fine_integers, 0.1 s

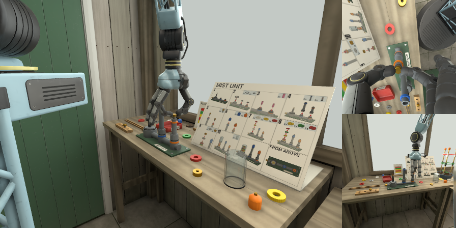R 445 -275 147, 1 0 -100, -61 79 -1, 12, tips 0 -20 158, 30 97 175, 0 15 160, -30 94 176. Camera -216 -461 312, 93 28 -23, 28 -96 -1
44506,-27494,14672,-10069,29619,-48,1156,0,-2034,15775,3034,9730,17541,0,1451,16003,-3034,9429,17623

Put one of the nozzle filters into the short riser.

44511,-27502,14060,-10060,29626,-53,0,0,-1710,15651,3034,9430,17641,0,576,15511,-3034,9416,17627
